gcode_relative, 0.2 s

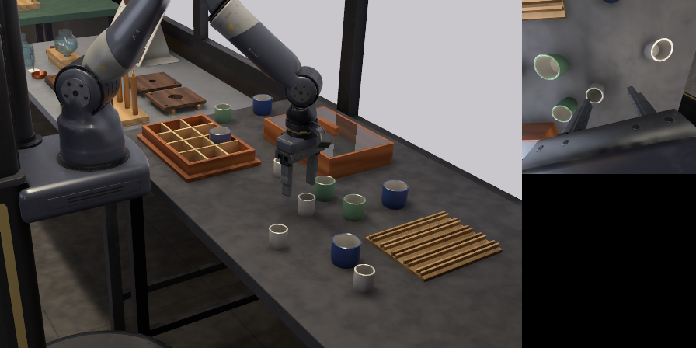R 408 -324 89, 0 0 -100, -97 -26 0, 68. Base. Camera -392 -1458 790, 47 76 -44, 86 -52 3

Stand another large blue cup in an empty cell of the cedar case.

G91 G1 X-2.6 Y-48.8 Z0.5 A0.0 B0.1 C-5.7 S68.1
